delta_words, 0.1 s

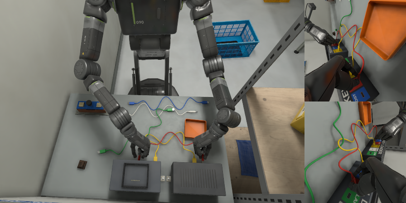R -82 842 156, -19 75 -64, 98 21 -4, 10, tips 15 29 124, 15 65 125, 7 43 74, -10 41 66, -22 39 59. L 209 839 152, 9 70 -71, 98 -21 -8, 0, tips 12 -37 125, 16 -56 126, 6 -44 66, -10 -42 58, -21 -40 53. Base. Camera 901, -2 89 46, 100 3 0

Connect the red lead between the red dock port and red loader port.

R right 1 up 1 away 2 close 6t500503500i500497500m500500500r500500500l500500500 L right 0t501493498i501509497m500500500r500500500l500500500 B500500500
